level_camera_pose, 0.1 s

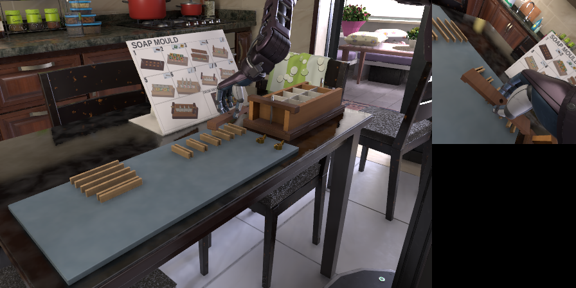R 29 294 832, -6 100 -3, -88 -4 47, 22, tips 13 19 105, 18 53 106, 3 53 105, -11 52 103, -23 49 92. Base. Camera 1166, 0 42 91, 100 1 0
R507573458494600497412496547022t500500500i500500500m500500500r500500500l500500500 B500500500

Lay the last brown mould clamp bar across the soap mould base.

R512567469491599496408493538007t501512497i500493498m500498499r500498499
